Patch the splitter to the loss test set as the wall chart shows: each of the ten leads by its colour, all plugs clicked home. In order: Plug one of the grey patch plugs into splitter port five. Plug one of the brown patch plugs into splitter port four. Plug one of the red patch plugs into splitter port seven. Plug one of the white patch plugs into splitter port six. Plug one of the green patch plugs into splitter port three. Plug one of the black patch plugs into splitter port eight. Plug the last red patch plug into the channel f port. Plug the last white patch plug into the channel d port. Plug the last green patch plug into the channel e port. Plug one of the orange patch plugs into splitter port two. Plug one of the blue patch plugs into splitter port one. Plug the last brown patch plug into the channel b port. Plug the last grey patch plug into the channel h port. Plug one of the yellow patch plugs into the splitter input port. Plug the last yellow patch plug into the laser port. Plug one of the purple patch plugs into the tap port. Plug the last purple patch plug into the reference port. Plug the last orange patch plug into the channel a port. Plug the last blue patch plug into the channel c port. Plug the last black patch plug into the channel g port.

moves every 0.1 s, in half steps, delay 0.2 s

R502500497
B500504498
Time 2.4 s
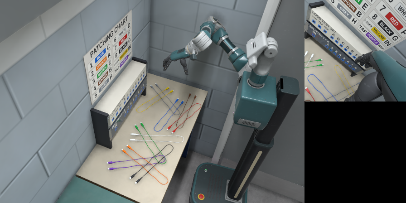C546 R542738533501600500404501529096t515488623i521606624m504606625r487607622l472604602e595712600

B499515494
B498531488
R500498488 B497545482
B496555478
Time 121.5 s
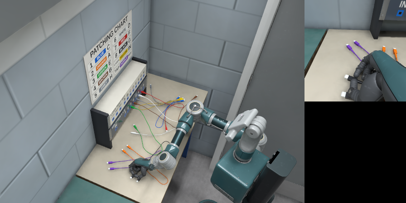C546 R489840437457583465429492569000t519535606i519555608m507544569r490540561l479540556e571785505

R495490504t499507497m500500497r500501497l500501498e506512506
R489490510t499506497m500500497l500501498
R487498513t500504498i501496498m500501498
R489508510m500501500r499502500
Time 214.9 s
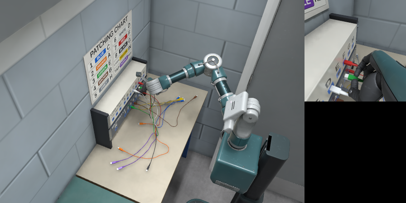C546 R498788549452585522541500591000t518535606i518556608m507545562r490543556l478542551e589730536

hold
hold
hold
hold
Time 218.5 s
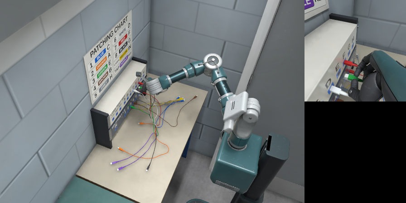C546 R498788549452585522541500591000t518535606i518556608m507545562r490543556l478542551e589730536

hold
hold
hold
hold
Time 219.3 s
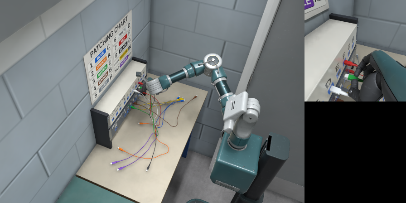C546 R498788549452585522541500591000t518535606i518556608m507545562r490543556l478542551e589730536

hold
hold
hold
hold
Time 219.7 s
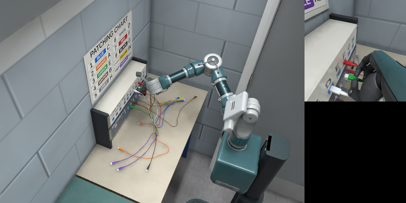C546 R498788549452585522541500591000t518535606i518556608m507545562r490543556l478542551e589730536

hold
hold
R489502503498504499500
R481504507497508498500t499506497
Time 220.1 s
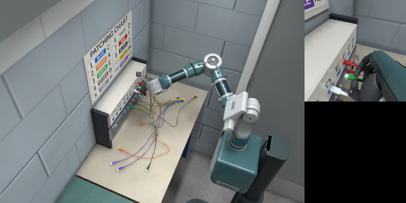C546 R498788549452585522541500591000t518535606i518556608m507545562r490543556l478542551e589730536

R484502504
R496500500501504498500
hold
R501500498500500500500
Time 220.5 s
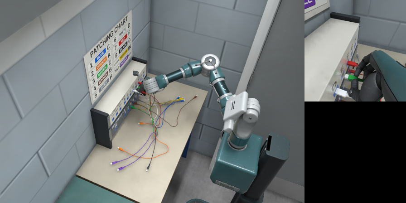C546 R496788550454586522544501590000t517536606i518557608m507545562r490543556l478542551e585730535

hold
R501498498
hold
hold
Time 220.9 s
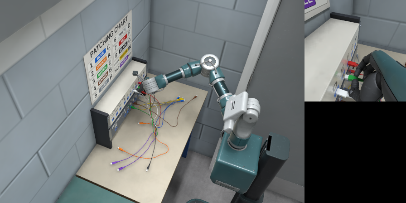C546 R496788550454586522544501590000t517536606i518557608m507545562r490543556l478542551e585730535

hold
hold
hold
R500498500
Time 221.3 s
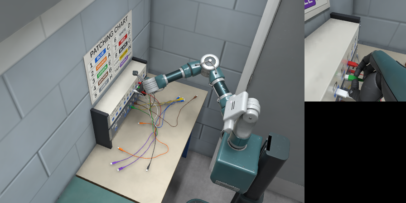C546 R496788550454586522544500590000t517536606i518557608m507545562r490543556l478542551e585730535

R499496502
R499496502
R497498501
R496498500
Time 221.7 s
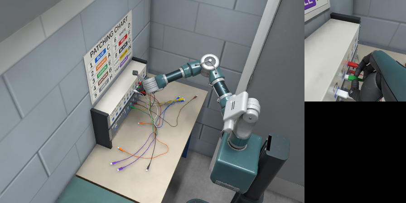C546 R495788551454586522544500590000t517536606i518557608m507545562r490543556l478542551e585730535

R496498500
hold
R498500499t501506497
R498500499t502508496i502492495
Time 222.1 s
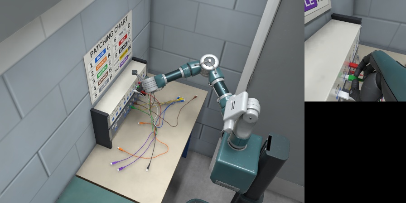C546 R495788551454586522545500590000t516536606i518557608m507545562r490543556l478542551e584730535

Rt502509495i502491494
Rt502510495i502489494
Rt502512494i502488493
Rt503513493i503487492
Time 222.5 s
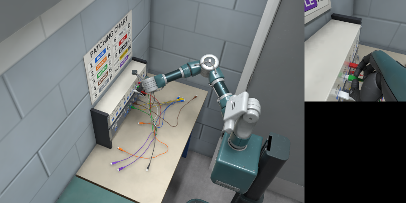C546 R495788551454586522545500589000t516536606i519556608m507545562r490543556l478542551e584730534

hold
hold
R498500499
R497500501
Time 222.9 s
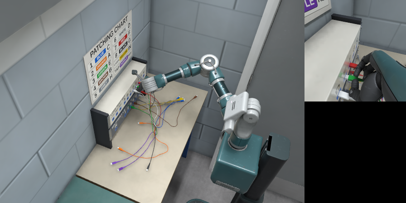C546 R494788551454586522545500590000t516536606i518556608m507545562r490543556l478542551e584730534

hold
hold
hold
hold
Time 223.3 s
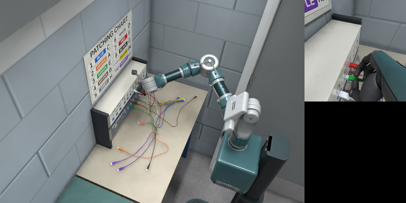C546 R494788551454586522545500590000t516536606i518556608m507545562r490543556l478542551e584730534

hold
hold
hold
hold
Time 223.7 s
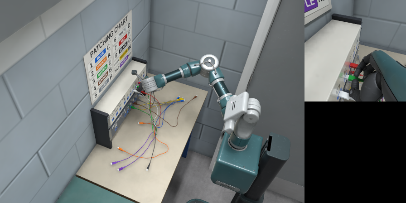C546 R494788551454586522545500589000t516536606i518556608m507545562r490543556l478542551e584730534

R496500500500500500500t503516491i503485490
R494500499500502500500t504520487i504482486
R492500498t504521487i504481486
R489500498500502500500t504522486i504480485
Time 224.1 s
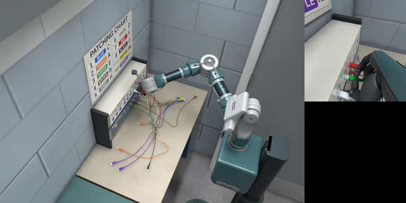C546 R494788551455586523545500589000t516536606i519556608m507545562r490543556l478542551e583730534

R489500498500502500500
R489500498500502500500
R488500500
R488500500
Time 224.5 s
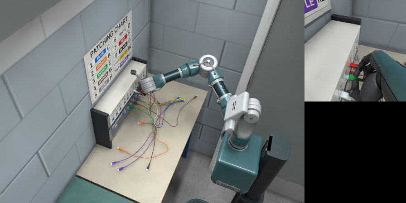C546 R494788552455586524547500588000t516536606i519557608m507545562r490543556l478542551e581730533

R488502500
R488502500
hold
hold
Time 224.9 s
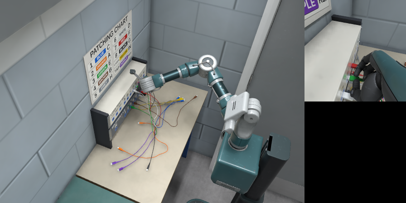C546 R493787552455586524548500588000t514537605i519557609m507545562r490543556l478542551e581730533

hold
hold
Rt508520487
hold
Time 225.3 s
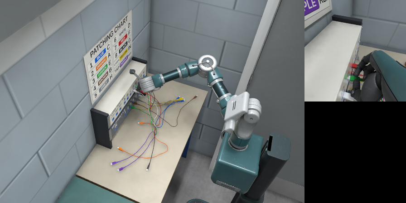C546 R493787552455586524548500588000t513537605i519557609m507545562r490543556l478542551e581730533

hold
R498502496
R503502495
R503502495
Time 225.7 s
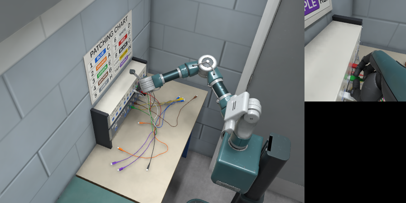C546 R492787552455586524547500588000t514537605i519556608m507545562r490543556l478542551e581730533

hold
hold
hold
hold
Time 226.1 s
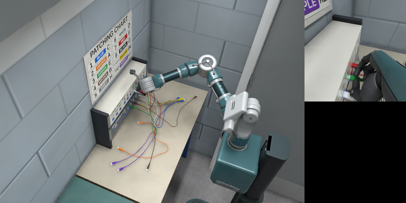C546 R493788552455586524547500588000t515537605i519556608m507545562r490543556l478542551e581730533

hold
R500500496500502500500
R498500496500504500500t507521487
R495500497500504500500
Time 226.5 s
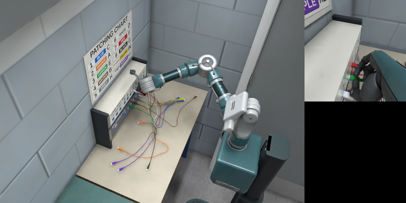C546 R493788552455586524547500588000t515537606i519556608m507545562r490543556l478542551e581730534

R495498497500504500500
R494498499500504500500
R491498499500504500500
hold
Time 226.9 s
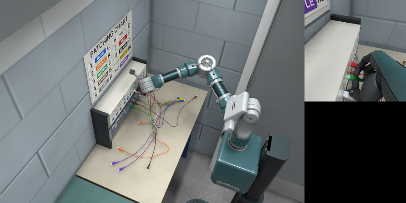C546 R493788551456586525550500586000t516537606i519557608m507545562r490543556l478542551e580730533

R488498500502502501500
hold
R488498500
R489498498500500500500
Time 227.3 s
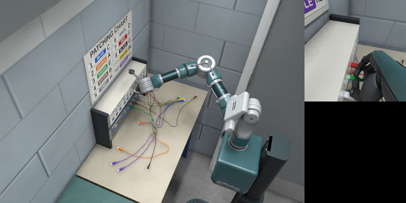C546 R492787552457586526552500585000t516537606i519557609m507545562r490543556l478542551e578730532

R490498497
hold
hold
hold
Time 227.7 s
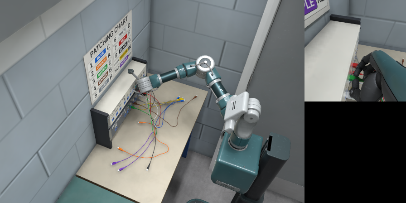C546 R492788552457586526553500585000t516537606i519557609m507545562r490543556l478542551e578730532

hold
hold
Rt508521487i505479484
hold
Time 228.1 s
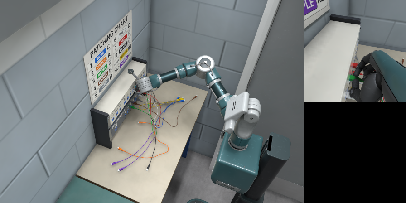C546 R492788552457586526553500585000t516537606i519557609m507545562r490543556l478542551e578730532

hold
R492498498
R497498498
R499498497
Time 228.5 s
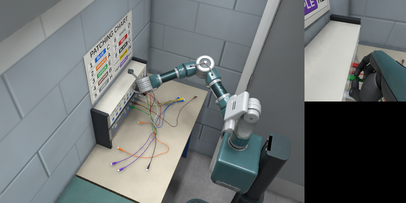C546 R491788552457586526553500585000t517536606i518557609m507545562r490543556l478542551e577730532

R502498497500500500500
R505498496
hold
hold
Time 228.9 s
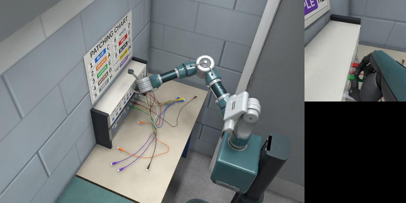C546 R492788552457586526552500585000t519536606i518557609m507545562r490543556l478542551e578730532

hold
hold
hold
R504496500
